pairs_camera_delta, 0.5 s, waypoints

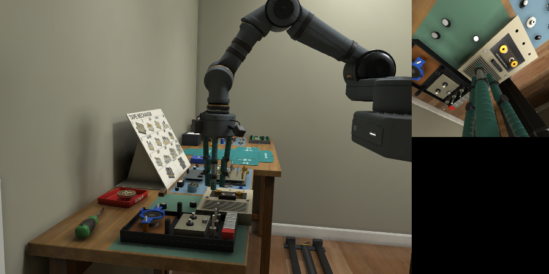R 25 131 970, -4 99 13, 14 -12 98, 32. Base. Camera 350, 3 -99 -13

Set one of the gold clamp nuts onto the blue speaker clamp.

position x=+78 y=+12 z=+80 rotation rx=+0.6 ry=+0.1 rz=-0.3 grip=+1 | base forward=+0 left=+0 turn_left=+0.0
